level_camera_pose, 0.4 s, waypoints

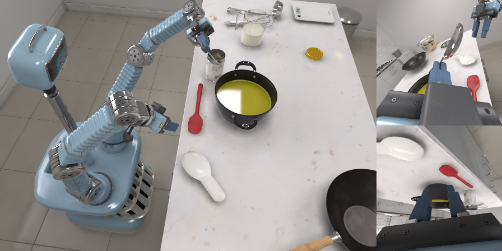R -44 741 530, 50 79 36, -70 13 70, 34. L 78 663 819, 18 3 -98, -77 63 -12, 2. Camera 1817, 2 82 58, 100 -2 0
R489685382550579536430513570034 L520666455518503402423563488002

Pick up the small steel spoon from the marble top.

R492678384556566550419531550034 L505663424472490405417553519000
